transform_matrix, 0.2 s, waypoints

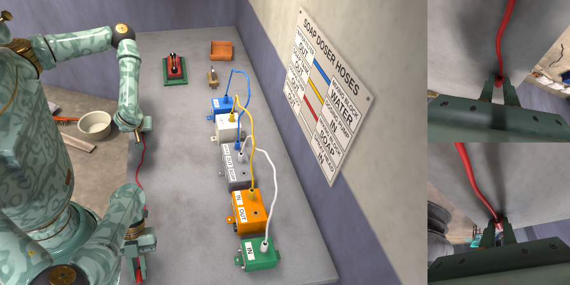R 371 -322 866, 0 -56 -83, 100 0 0, 17. L 375 226 866, 6 56 -83, -99 11 0, 20. Base. Camera 524 -644 1690, 10 68 -73, 99 -15 0
right matrix: 0.002 1.000 -0.002 0.371 0.829 -0.003 -0.560 -0.322 -0.560 0.000 -0.829 0.866; gripper: 0.017
left matrix: -0.091 -0.994 0.059 0.375 -0.825 0.109 0.555 0.226 -0.558 0.002 -0.830 0.866; gripper: 0.020
base: 0.000 0.000 0.000

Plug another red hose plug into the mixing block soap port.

right matrix: 0.000 1.000 -0.008 0.370 0.829 -0.004 -0.559 -0.322 -0.559 -0.006 -0.829 0.864; gripper: 0.000
left matrix: -0.091 -0.994 0.060 0.375 -0.824 0.109 0.555 0.226 -0.559 0.001 -0.829 0.866; gripper: 0.000
